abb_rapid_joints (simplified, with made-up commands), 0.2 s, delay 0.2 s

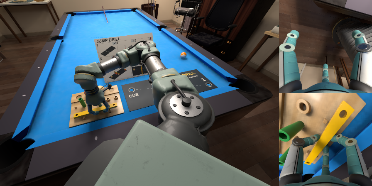R joints 82 55 -93 117 -129 101 73, 427 -267 41, 0 0 -100, -75 66 0, 30, tips 0 -25 147, 18 13 146, -18 12 146. L joints 117 52 -101 122 -106 110 -57, 396 239 225, 0 0 -100, 0 -100 0, 142, tips 0 82 147, 71 -41 147, -71 -41 147. Torso joints 286. Base. Head -60 47. Camera 65 -70 556, 34 -59 -73, -87 -50 0
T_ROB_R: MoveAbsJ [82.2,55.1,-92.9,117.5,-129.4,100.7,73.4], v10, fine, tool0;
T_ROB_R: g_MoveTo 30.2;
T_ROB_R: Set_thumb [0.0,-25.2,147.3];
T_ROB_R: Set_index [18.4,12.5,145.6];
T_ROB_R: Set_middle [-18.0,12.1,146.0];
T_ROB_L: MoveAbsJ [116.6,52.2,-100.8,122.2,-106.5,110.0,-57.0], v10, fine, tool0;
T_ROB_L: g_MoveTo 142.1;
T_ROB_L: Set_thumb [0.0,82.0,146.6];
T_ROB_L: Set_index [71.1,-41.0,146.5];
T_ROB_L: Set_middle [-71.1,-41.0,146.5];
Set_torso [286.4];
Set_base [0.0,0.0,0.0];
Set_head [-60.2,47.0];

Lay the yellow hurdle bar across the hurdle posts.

T_ROB_R: MoveAbsJ [90.7,60.5,-89.8,121.5,-124.7,109.9,73.8], v300, fine, tool0;
T_ROB_R: g_MoveTo 15.2;
T_ROB_R: Set_thumb [0.0,-15.9,144.3];
T_ROB_R: Set_index [14.9,6.7,144.1];
T_ROB_R: Set_middle [-14.5,6.3,143.9];
T_ROB_L: MoveAbsJ [116.7,52.2,-100.8,122.2,-106.5,110.0,-57.0], v10, fine, tool0;
Set_base [0.0,-0.1,0.0];
